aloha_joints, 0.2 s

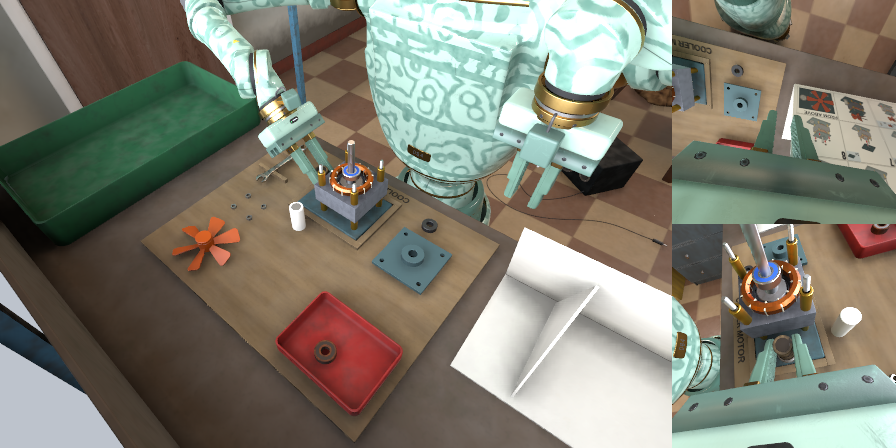R joints 94 56 -95 131 -100 47 -34, 396 -70 881, 0 70 -71, 100 0 0, 23. L joints 150 65 -114 137 151 -110 103, 355 260 1010, 1 0 -100, -1 100 0, 21. Torso joints 225. Base. Camera 777 320 1375, -47 -44 -76, -66 75 -3
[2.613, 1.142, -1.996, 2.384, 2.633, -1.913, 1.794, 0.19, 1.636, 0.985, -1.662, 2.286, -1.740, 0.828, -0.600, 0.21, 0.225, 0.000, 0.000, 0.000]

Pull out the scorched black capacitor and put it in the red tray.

[2.612, 1.144, -1.996, 2.385, 2.632, -1.912, 1.794, 0.19, 1.647, 0.994, -1.649, 2.296, -1.725, 0.835, -0.603, 0.00, 0.226, 0.000, 0.000, 0.000]
